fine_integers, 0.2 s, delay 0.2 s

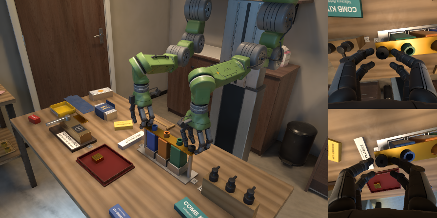R 572 -71 971, -1 0 -100, 18 98 0, 37, tips 18 -27 147, 18 27 147, -18 27 146, -18 -26 146. L 538 189 970, 0 0 -100, -14 -99 0, 37, tips 19 26 147, 18 -26 147, -18 -26 147, -18 27 147. Base. Camera 1131 599 1496, -63 -62 -47, -71 71 3
57208,-7132,97058,-2756,-31235,43,3730,1849,-2658,14684,1842,2672,14670,-1842,2670,14645,-1842,-2629,14623,53797,18896,97009,-31322,2162,42,3655,1859,2613,14668,1842,-2642,14653,-1842,-2640,14674,-1842,2663,14689,0,0,0

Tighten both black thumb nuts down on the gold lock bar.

57215,-7122,97065,-2764,-31237,42,3703,1822,-2725,14666,1842,2649,14669,-1842,2686,14654,-1842,-2707,14604,53613,18933,97035,-31344,1889,58,3682,1859,2611,14673,1842,-2714,14650,-1842,-2645,14680,-1842,2706,14629,1,0,1
